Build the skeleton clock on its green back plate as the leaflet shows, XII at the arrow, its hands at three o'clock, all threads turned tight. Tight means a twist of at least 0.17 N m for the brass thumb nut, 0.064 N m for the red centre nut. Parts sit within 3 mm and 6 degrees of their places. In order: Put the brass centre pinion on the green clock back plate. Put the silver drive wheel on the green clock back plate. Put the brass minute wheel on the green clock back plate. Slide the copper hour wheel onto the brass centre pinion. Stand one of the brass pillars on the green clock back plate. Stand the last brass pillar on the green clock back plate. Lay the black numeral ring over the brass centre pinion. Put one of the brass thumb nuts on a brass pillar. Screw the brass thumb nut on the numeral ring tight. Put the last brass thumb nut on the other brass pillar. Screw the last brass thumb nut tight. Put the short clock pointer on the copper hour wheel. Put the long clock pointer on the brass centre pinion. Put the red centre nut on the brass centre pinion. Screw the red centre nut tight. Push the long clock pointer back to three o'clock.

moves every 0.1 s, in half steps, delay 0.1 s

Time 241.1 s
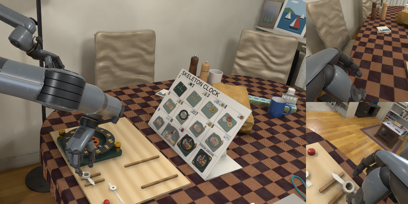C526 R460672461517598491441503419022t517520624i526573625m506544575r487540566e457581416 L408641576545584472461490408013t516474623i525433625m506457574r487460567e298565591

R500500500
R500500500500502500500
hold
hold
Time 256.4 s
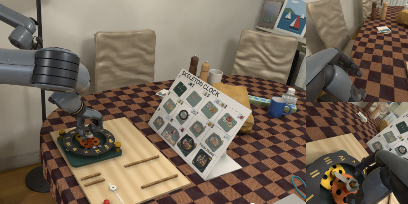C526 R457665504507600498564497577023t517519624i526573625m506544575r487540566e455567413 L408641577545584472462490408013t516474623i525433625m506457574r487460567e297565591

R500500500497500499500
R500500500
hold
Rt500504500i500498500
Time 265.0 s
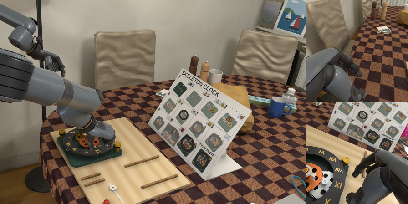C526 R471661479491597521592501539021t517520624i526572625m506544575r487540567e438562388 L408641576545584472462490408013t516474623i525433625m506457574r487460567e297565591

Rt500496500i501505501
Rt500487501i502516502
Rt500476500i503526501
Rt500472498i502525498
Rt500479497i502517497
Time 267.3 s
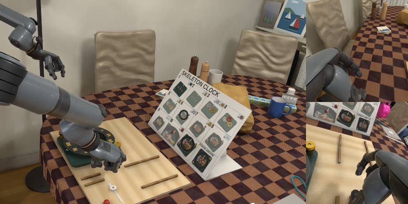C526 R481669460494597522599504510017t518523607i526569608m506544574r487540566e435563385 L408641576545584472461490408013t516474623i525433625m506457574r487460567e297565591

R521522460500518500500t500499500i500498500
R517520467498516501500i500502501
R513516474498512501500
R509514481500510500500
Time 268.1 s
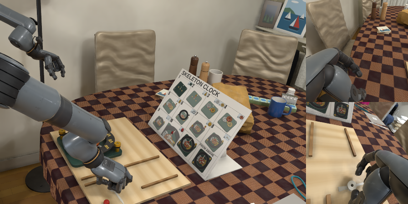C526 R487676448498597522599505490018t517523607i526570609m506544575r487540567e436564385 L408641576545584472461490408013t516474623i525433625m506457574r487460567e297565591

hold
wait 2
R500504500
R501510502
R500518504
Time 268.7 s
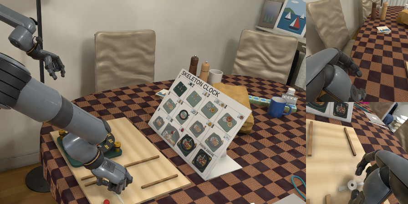C526 R487677448498597522599504490018t517523607i526570609m506544575r487540567e436564386 L408641576545584472461490408013t516474623i525433625m506457574r487460567e297565591

R500522504
R500518504e516504516
R499510503
R501504502
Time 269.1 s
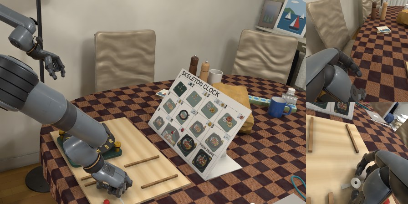C526 R487681449497597522599505490018t517523607i526570609m506544575r487540567e439566388 L408641576545585472461490408013t516474623i525433625m506457574r487460567e297565591

hold
hold
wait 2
Rt500505500i500496500
hold
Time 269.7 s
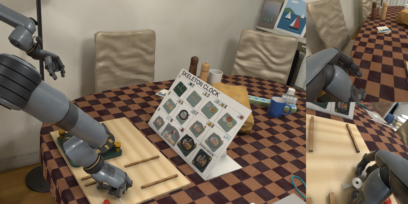C526 R487682449498597522599504490018t517523607i526570609m506544575r487540567e440566389 L408641576545584472462490408013t516474623i525433625m506457574r487460567e297565591

Ri500495500
Ri500496500
Rt500501500i500496500
Rt500502500i500496500
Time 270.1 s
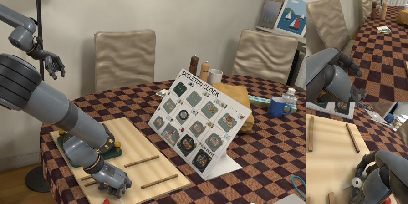C526 R487682449498597522599505490011t518527607i526565608m506544575r487540567e440566389 L408641576545584472461490408013t516474623i525433625m506457574r487460567e298565591

Rt500503500i500496500
Rt500499500i500500501
Rt500501499i500499499m500500499r500500499
Rt500502499i500498498m500500497r500500497
hold
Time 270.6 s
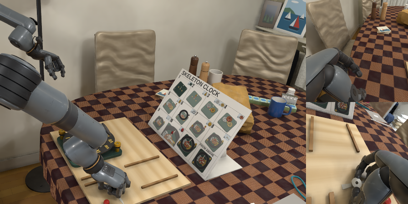C526 R487682449498597522599505490009t517528607i525562609m506544575r487540567e440566389 L408641576545584472461490408013t516474623i525433625m506457574r487460567e298565591

Rt500503499i500497499m500500497r500500497
R500498500m500500497r500500497
Rm500500497r500500497
R500494500t501501500m500500497r500500497
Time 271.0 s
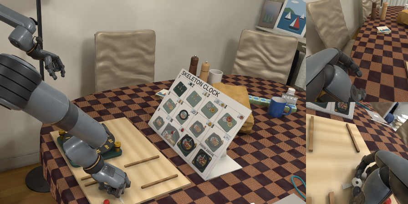C526 R487682449498598522599505490007t517529607i525561608m506544571r487540563e440566389 L408641576545584472461490408013t516474623i525433625m506457574r487460567e298565591

R498488501i500498499m500500497r500501498
R498484504500502500500m500500499r500501500
R496480509500508500500t500501500
R490478518500516500500m500500501
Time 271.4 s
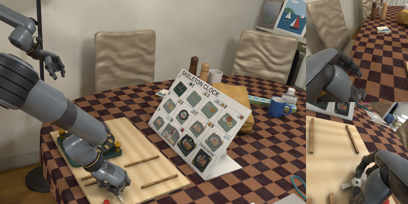C526 R487680449498597522599505489007t518529607i525562608m506544567r487541560e439565388 L408641576545584472461490408013t516474623i525433625m506457574r487460567e297565591

R482478529498524501500
R480480537498530501500
R476484542500532500500
R474488543500534500500
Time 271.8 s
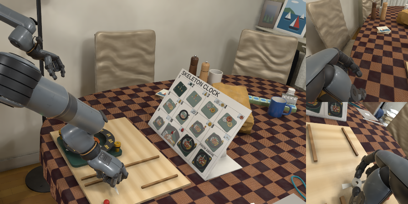C526 R484675455501598522596505473008t517529608i525562608m506544568r487541561e441565390 L408641576545584472462490408013t516474623i525433625m506457574r487460567e298565591

R475488545500536500500t500503499i500497499
R473486544500536500500
R474486546500536500500i500496499m500500499r500500499
R475486545498536501500t501504499m500500498
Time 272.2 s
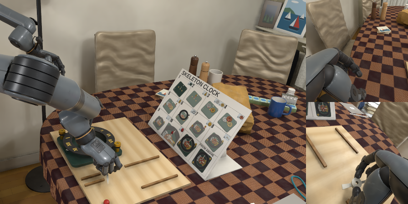C526 R478672464506598521586505449008t517529607i525561608m506544568r487541561e448568399 L408641576545585472462490408013t516474623i525433625m506457574r487460567e298565591

R474488543498536501500r500501498
R474488543500536500500m500501498e530512566
R474486543500536500500i500496498
R475486545500536500500
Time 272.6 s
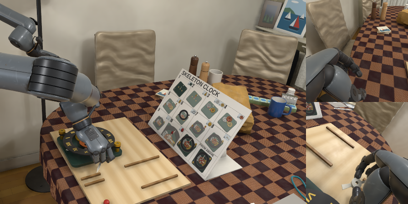C526 R473669473511598518568505427007t517529608i525561609m506544566r487542559e455571411 L408641576545585472462490408013t516474623i525433625m506457574r487460567e298565591

R475488545498536501500
R474488543498534501500
R474486543500534500500
R474486543500536500500
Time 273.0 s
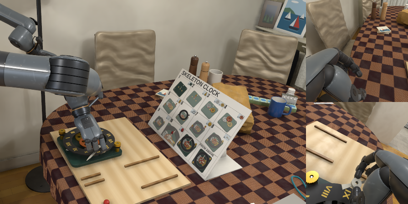C526 R467666482515598513546505412008t517529608i525561609m506545565r487542559e459575425 L408641576545585472462490408013t516474623i525433625m506457574r487460567e298565591

R474488543500536500500
R475488545500536500500
R475488545500536500500e500514556
R474488543500534500500e497500558
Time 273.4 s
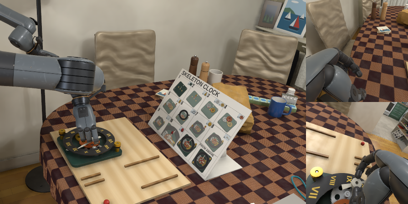C526 R462663492517598508521504402008t517529608i525561609m506545565r487542559e461579436 L408641576545585472462490408013t516474623i525433625m506457574r487460567e298565591

R473488541500534500500e495494559
R480494537500530500500e493490548
R485500530500524500500e494496541
R491504519500516500500
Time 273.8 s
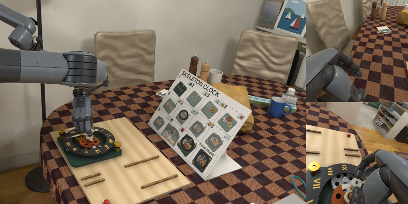C526 R456661500519598502496503400008t517529608i525561609m506545565r487542559e460579449 L408641576545584472462490408013t516474623i525433625m506457574r487460567e297566591

R493506509502508499500t501502499i500497499m500499501
R497506502m500499502r500499501
R500502500501500502500r500499502
R500500500m500500502
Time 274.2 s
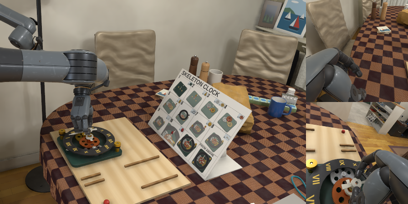C526 R455662503519598501488504401007t517529608i525561609m506544566r487542559e459580452 L408641576545584472462490408013t516474623i525433625m506457574r487460567e297565591

hold
hold
R502502499502500499500
R503504501502498499500
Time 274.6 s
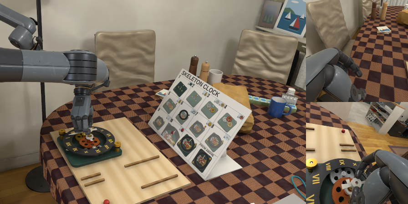C526 R455663503518598501488504401007t518529607i525561609m506544568r487541560e459580452 L408641576545584472461490408013t516474623i525433625m506457574r487460567e298565591

R502506499503498501500
R500508500
R500508500
R500506500
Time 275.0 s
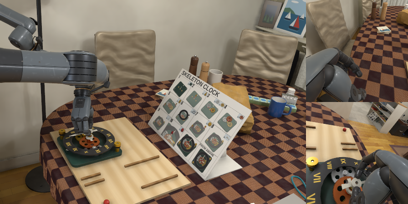C526 R455664503518598503488505401007t518529607i525561609m506544568r487541560e459580451 L408641576545584472461490408013t516474623i525433625m506457574r487460567e298565591

hold
hold
R500500500
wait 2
R500504500
R500508500
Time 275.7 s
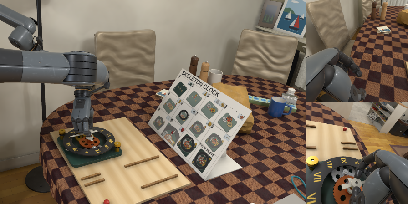C526 R455665503518598503488505401007t518529607i525561609m506544568r487541560e459581451 L408641576545584472461490408013t516474623i525433625m506457574r487460567e297565591

R500512500499500498500
R500514500
R500512500
R500506500
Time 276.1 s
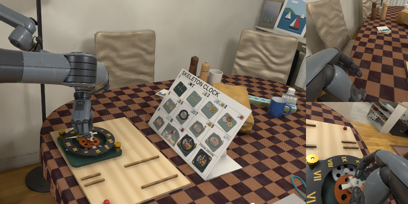C526 R455667503519598502488505401007t518529607i525561609m506544568r487541560e459582452 L408641576545584472461490408013t516474623i525433625m506457574r487460567e297565591

hold
hold
Ri500498499
Rt500501500i500499500
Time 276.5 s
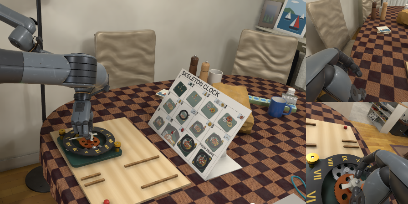C526 R455668503519598503488505401007t518529607i525561609m506544568r487541560e459582453 L408641576545584472461490408013t516474623i525433625m506457574r487460567e297565591

Rt500499500i500501500
Rt500498500i500501500
Rt500498500i500502500
Rt500497500i500503500
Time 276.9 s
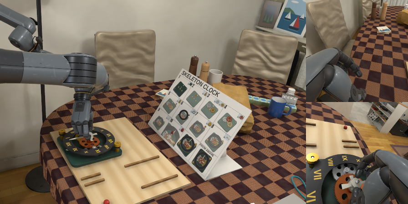C526 R455668503519598503488505401010t517527608i525562609m506544568r487541560e459582453 L408641576545584472461490408013t516474623i525433625m506457574r487460567e297565591

Rt500494501i501507500m500500501r500500501
Rt500496500m500500504r500499503
Rm500500505r500499504
Rm500500504r500499504
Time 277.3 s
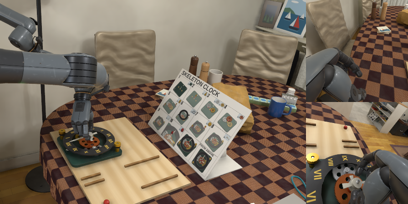C526 R455668503519598503488505401018t517522608i526569609m506544571r487541562e459582453 L408641576545584472461490408013t516474623i525433625m506457574r487460567e297565591

Rm500500503r500500503
Rr500500502
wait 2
R500494500
R501486497500498500500
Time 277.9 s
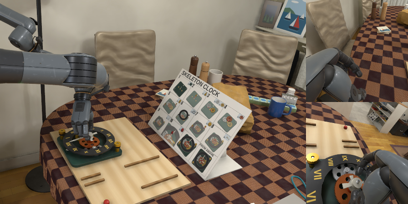C526 R455668503519598503488505401018t517522608i526570609m506544575r487540566e459582453 L408641576545584472461490408013t516474623i525433625m506457574r487460567e297565591

R502476492498496501500
R505470485498492501500
R512468472498486501500
R517470458498478504500
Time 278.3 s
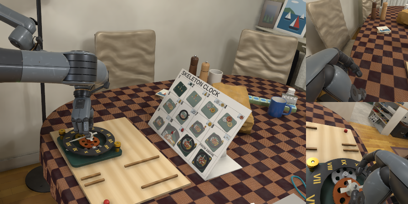C526 R456663502518598503492504400018t517522608i526570609m506544575r487540566e460579450 L408641576545584472461490408013t516474623i525433625m506457574r487460567e297565591

R520478444496472505500
R525486436496470505500
R526494434496468505500
R528500433496468505500
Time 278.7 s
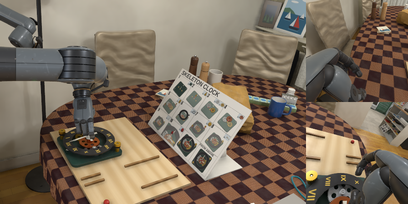C526 R460658491515599504511503401018t517522608i526570609m506544575r487540566e460573438 L408641576545584471461490408013t516474623i525433625m506457574r487460567e297565591

R527504435495468503500
R525506439495470503500
R520508451498476504500
R515512463497484502500
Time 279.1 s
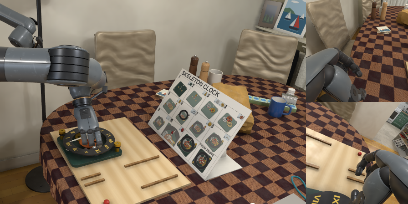C526 R466659477511599505535501406018t517522608i526570609m506544575r487540566e458569424 L408641576545584471461490408013t516474623i525433625m506457574r487460567e297565591

R508512479498492501500
R502510492498496501500
R501506497
hold
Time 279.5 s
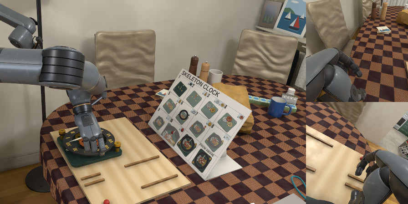C526 R468661471510599505543500410018t517522608i526570609m506544575r487540566e457568419 L408641576545584472461490408013t516474623i525433625m506457574r487460567e297565591

hold
hold
Rt500500501i500502502m500500501
Rt500495508i501509510m500501512
Rt499482515i502522515m500514533
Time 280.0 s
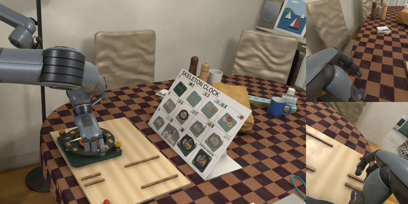C526 R468662471510599505543500410019t517522608i526571611m506544576r487540566e457568419 L408641576545584472461490408013t516474623i525433625m506457574r487460567e297565591

Rt500473514i502528512m500544546
Rt500472506i502522504m500557536
Rm500543516
Rt500491498i501506498m500524501
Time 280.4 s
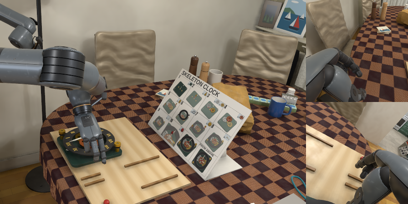C526 R468662471510599505543500410087t517493623i529602625m506591625r487540566e457568419 L408641576545584472461490408013t516474623i525433625m506457574r487460567e297565591

Rm500511499
hold
R501500497500498500500t500506502i499493501m500493500
R503500494500496500500t500511502i499488501m500489500
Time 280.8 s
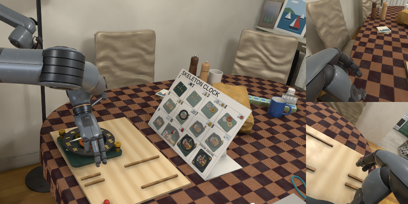C526 R468662471510599505543500410096t517487622i529606624m506607625r487540566e457568419 L408641576545584472461490408013t516474623i525433625m506457574r487460567e297565591

R505502488500494500500t500511502i499489501m500489500
R507502484500492500500t500511500i499493499m500489500
R508504479498490501500t500509500i499493499m500488500
R510506473499488503500t500509499i499491499m500488499
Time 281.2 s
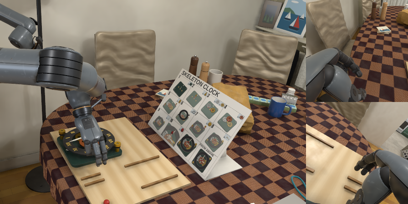C526 R469662469509599505547500412073t517502624i528591625m506591625r487540566e456568416 L408641576545584472461490408013t516474623i525433625m506457574r487460567e297565591

R513506467498484504500t500510500i499490500m500488500
R516508460497480502500t500510500i499488500m500488500
R518508455497478502500t500511500i499488500m500488500
R518508455498478504500t500509500i499489500m500495500
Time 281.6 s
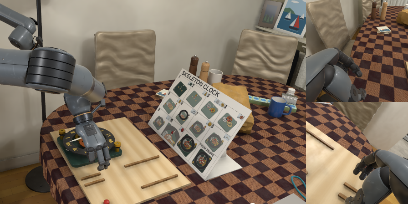C526 R472664461507600504559500419047t517513624i526578625m506576625r487540566e453566409 L408641576545584472461490408013t516474623i525433625m506457574r487460567e297565591

R518508455498478504500t500509500i499494500m500495500
R518508455498478504500t500501500
R516510456497478502500t501512497i499493498m500491498r500500498
R516510456498478501500t500503500i500499500m500499500r500500501
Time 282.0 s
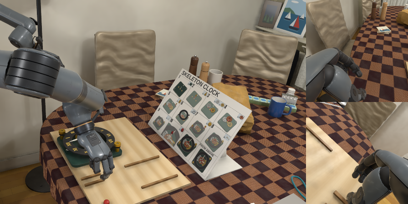C526 R476666451503600503571500430032t517521624i526569625m506569625r487540566e447565399 L408641576545584472461490408013t516474623i525433625m506457574r487460567e297565591

R519508457499478503500t500508498i500496499m500497499r500500499
R519508457498478504500t499498501i500503501m500503501r500500501
R517510458497478502500
R515512459497480502500
